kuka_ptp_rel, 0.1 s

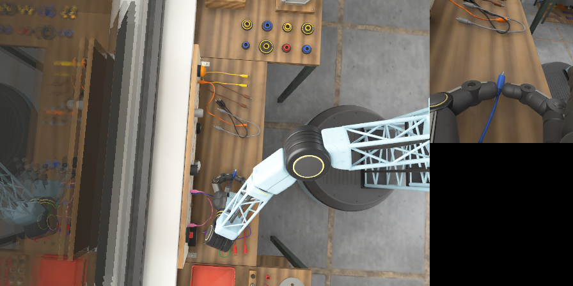R joints -3 100 46 58 94 -98 69, 707 123 39, -20 -75 -62, -98 16 12, 4, tips 0 -17 158, 30 108 170, 0 11 161, -30 109 169. Torso joints 806. Base. Camera 793 118 1467, 0 -9 -100, -100 -3 1

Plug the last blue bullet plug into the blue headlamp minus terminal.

PTP_REL {A1 0.67, A2 -0.80, A3 0.09, A4 2.49, A5 0.21, A6 -0.12, A7 1.49}
GRIP(0.0)
SET_index({index_x 0.0, index_y -1.5, index_z 1.2})
SET_ring({ring_x 0.0, ring_y -1.3, ring_z 1.2})
